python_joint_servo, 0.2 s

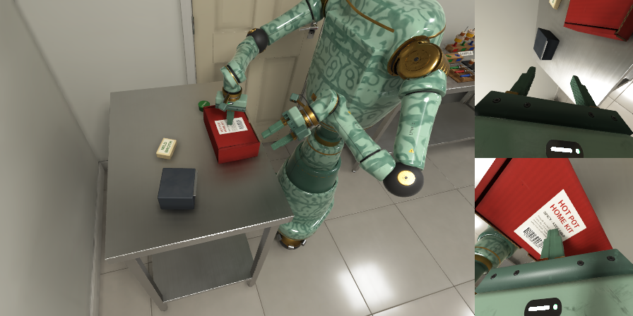R joints 61 10 -67 76 95 -118 33, 484 -38 91, 1 1 -100, 90 -43 0, 0. L joints 37 49 -63 141 33 -106 16, 421 182 191, 83 -2 -56, -56 0 -83, 70. Torso joints 457. Base. Camera 750 699 809, -25 -59 -77, -95 32 7
right.servo_j([1.057, 0.177, -1.164, 1.333, 1.657, -2.062, 0.569])
right.gripper.move(0.000)
left.servo_j([0.639, 0.860, -1.107, 2.466, 0.572, -1.850, 0.287])
left.gripper.move(0.070)
torso.move(0.457)
base.move(0.000, 0.000, 0.000)

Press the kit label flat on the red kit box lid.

right.servo_j([1.077, 0.220, -1.187, 1.456, 1.742, -2.126, 0.687])
left.servo_j([0.638, 0.858, -1.108, 2.467, 0.571, -1.854, 0.289])
